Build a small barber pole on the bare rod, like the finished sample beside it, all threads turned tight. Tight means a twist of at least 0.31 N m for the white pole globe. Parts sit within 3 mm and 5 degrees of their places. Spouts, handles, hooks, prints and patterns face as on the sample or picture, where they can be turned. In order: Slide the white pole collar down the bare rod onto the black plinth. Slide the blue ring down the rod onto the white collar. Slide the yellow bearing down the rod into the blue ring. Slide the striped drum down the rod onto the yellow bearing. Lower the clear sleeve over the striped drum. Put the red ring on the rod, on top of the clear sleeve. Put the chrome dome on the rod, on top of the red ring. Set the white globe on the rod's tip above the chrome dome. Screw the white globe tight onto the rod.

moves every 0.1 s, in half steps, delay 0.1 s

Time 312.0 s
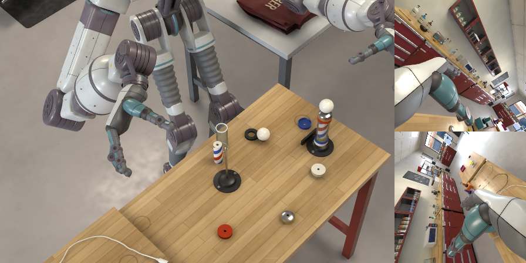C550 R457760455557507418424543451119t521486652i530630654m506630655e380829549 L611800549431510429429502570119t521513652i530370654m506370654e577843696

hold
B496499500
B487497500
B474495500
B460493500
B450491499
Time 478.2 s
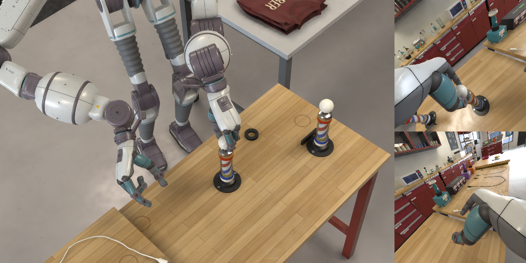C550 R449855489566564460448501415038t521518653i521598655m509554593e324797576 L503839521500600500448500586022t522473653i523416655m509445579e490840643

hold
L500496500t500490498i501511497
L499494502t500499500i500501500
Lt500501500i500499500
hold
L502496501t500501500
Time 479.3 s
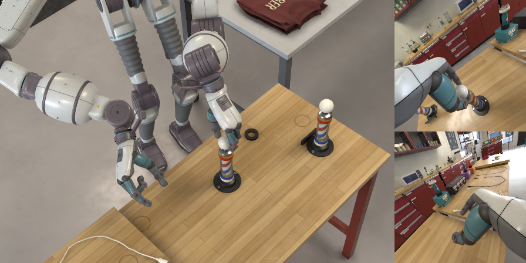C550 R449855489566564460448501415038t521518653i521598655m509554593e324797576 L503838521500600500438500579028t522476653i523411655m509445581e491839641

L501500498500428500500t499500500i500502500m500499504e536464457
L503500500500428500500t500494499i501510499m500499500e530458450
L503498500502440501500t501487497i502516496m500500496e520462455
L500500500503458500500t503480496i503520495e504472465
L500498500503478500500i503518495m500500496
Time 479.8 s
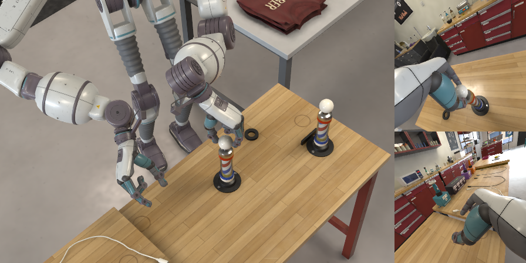C550 R449855489566564460448501415038t521518653i521598655m509554593e324797576 L503839521500600500403500525023t521473653i523415655m508446590e499831631

Lt503479496m500500496
Lm500500496
Lm500500496
Lm501500496
hold
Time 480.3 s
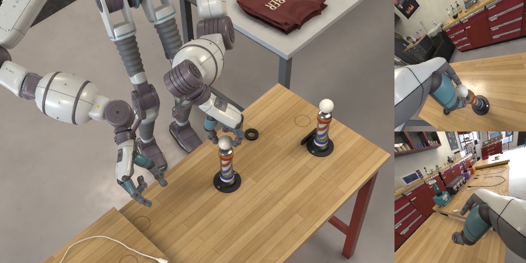C550 R449855489566564460448501415038t521518653i521598655m509554593e324797576 L503838521500600501402500519022t521472653i523414655m508446584e498829629

Lm500500496
L501496498
hold
Lt504480496m500499499
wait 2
L500496500498510499500e528500506
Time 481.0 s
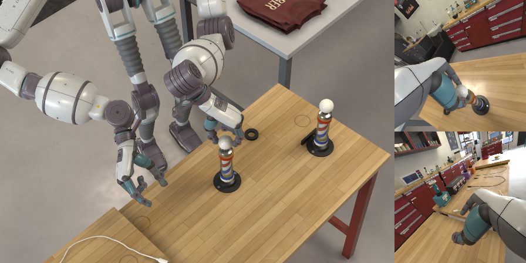C550 R449855489566564460448501415038t521518653i521598655m509554593e324797576 L503838521500600501402500519022t521472653i523415655m509445579e498829629

L500496500498524499500e557498511
L501496498500540500500e568502519
L501498498500552500500e540516530
L498498499499556502500e501532538
L498496499499554502500e472538539
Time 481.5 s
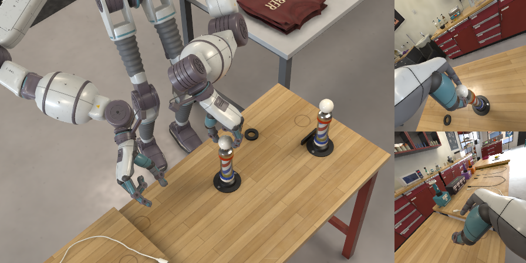C550 R449855489566564460448501415038t521518653i521598655m509554593e324797576 L503838521500600501410500544022t522472654i523415655m509445579e509830633

L498498499498544499500e463532532
L500498500498532499500e467522523
L500496500498518499500
hold
hold
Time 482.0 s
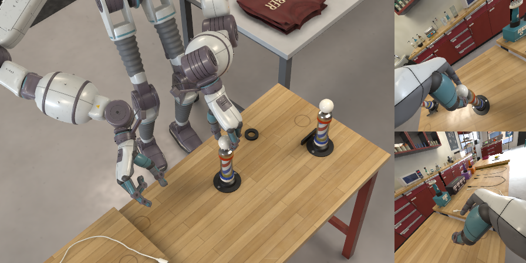C550 R449855489566564460448501415038t521518653i521598655m509554593e324797576 L503838521500600501431500573022t523472654i523414655m509445579e502837640

Lt501485497i502513497
L498496499t500495499i500505499
Lt500501500i500499500e493500500
hold
L500498500i500499500
L502502501500498500500t499495499i500503500m500501514
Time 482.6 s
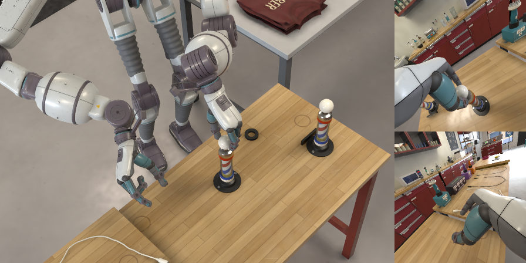C550 R449855489566564460448501415038t521518653i521598655m509554593e324797576 L503838521500600500432500573025t523474654i523413655m509445579e501837640

L500502500500484500500t499487498i501510498m500501511e509494492
L500502500500468500500t500480496i502516496m500500505e523484480
L501502498500448500500t502479495i503519495m500500496e534468465
L503502500502434501500m500500496e535456454
L503502500502440501500m500500496e527456455
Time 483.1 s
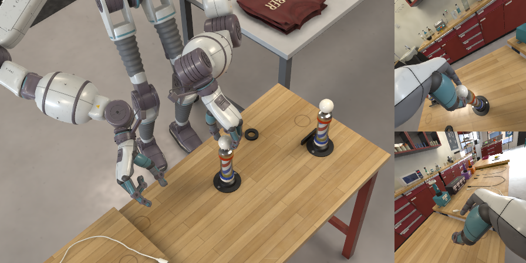C550 R449855489566564460448501415038t521518653i521598655m509554593e324797576 L503838521500600500420500561021t521471653i523414654m509445588e505834636

L503502500500456500500m500500496
L502502501500476500500
L500502500i502517496m500500496
hold
hold
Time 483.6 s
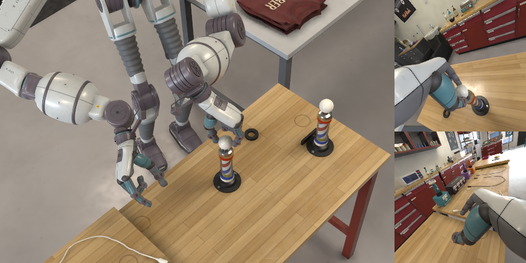C550 R449855489566564460448501415038t521518653i521598655m509554593e324797576 L503838521500600499403500525021t521471653i523415654m509446582e506828629

L501502498500512500500t503480496m500499499e518500506
L501502498500526500500
L502502501502540501500e512520527
L500502500502550501500e489534537
L498502499500554500500e471540541
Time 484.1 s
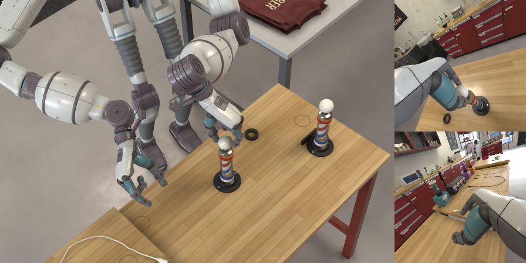C550 R449855489566564460448501415038t521518653i521598655m509554593e324797576 L503838521500600500409500541021t523472653i523415654m509445579e510829632

L498502499498554499500e460540540
L500502500498544499500e456532532
L500502500500532500500e460522522
L501504498500518500500
hold
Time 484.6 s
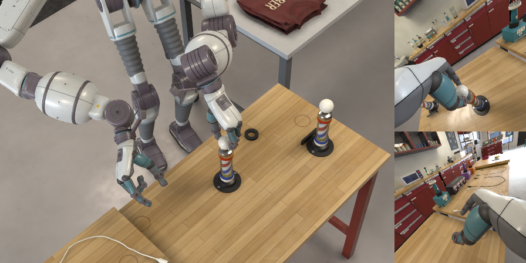C550 R449855489566564460448501415038t521518653i521598655m509554593e324797576 L503838521500600500431500573021t523471653i523415655m509445579e500837640

hold
hold
Lt500490498i501509498
Lt500499500i500500501e492504504
Lt500501500i500499500
hold
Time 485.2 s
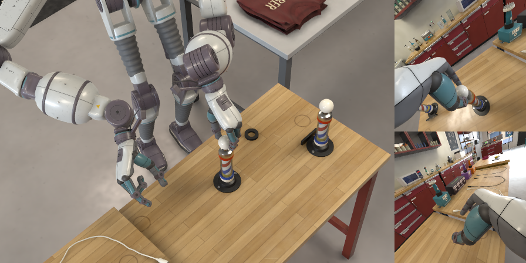C550 R449855489566564460448501415038t521518653i521598655m509554593e324797576 L503838521500600500435500576023t523473654i522414655m509445579e499838641

Lt500501500i500499500
L500504500500496500500t498495499i500504499m500501514
L500504500499478502500t499487498i502511498m500501511e509494492
L498504499499456502500t500480496i503518496m500500505e523480477
L500504500500428500500t502479495i503520495m500500496e531462456
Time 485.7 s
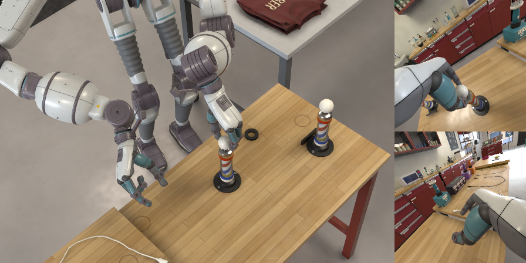C550 R449855489566564460448501415038t521518653i521598655m509554593e324797576 L503838521500600500430500572023t522473653i522414655m509446589e499838640

L501502498501410498500m500500496e525446438
L501502498501420498500m500500496e467460447
L502500497500440500500m500500496e394484467
L500502500502462501500t504479496i502518496e398494482
Lt505478496m500500496
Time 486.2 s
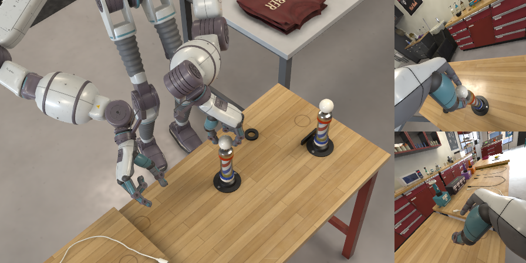C550 R449855489566564460448500415038t521518653i521598655m509554593e324797576 L503838521499600499401499514022t520473653i523416654m509446583e493829629

hold
hold
L500502500501516498500i503519495m500499499e536508510
L500502500501536498500e579512518
L501502498500558500500e622508528
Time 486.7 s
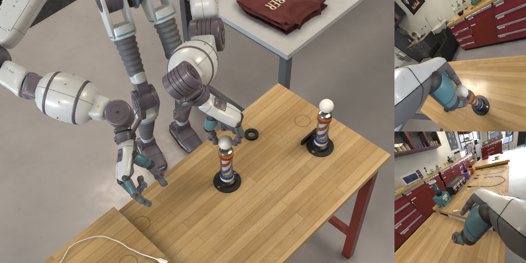C550 R449855489566564460448501415038t521518653i521598655m509554593e324797576 L503838521500600500401500512022t522472654i522414655m509445579e491829628

L501504498500576500500e598518542
L500504500500582503500e522538554
L498504499500580503500e450552555
L498504499499566502500e422544543
L498502499498548499500e421528528
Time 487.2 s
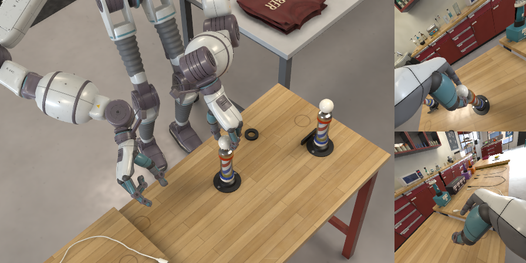C550 R449855489566564460448501415038t521518653i521598655m509554593e324797576 L503838521500600501432499574022t523472654i522415655m509445579e503836639

L498504499498526499500e449514514
L500504500498510499500
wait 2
Lt501485497i502514497
Lt500495499i500505499
Lt500501500i500499500
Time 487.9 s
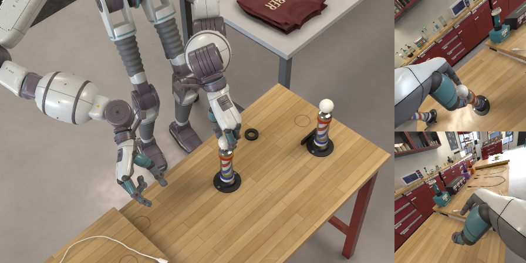C550 R449855489566564460448500415038t521518653i521598655m509554593e324797576 L503838521500600500445500584023t523473654i522414655m509445579e492840642

hold
Lt500501500i500499500
hold
Lt500502500i499497500
Lt500506500i499493500m500501504
Lt499509499i499491499m500501508
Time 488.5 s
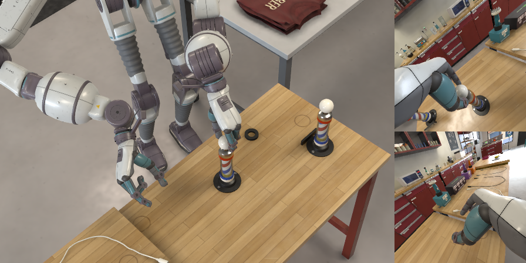C550 R449855489566564460448501415038t521518653i521598655m509554593e324797576 L503839521500600500445500584027t523475654i522411655m509445579e492840642

Lt499506500m500502509
Lt499502500i500497500m500500508
Lm500500506
Lt499499500
Lm500499503
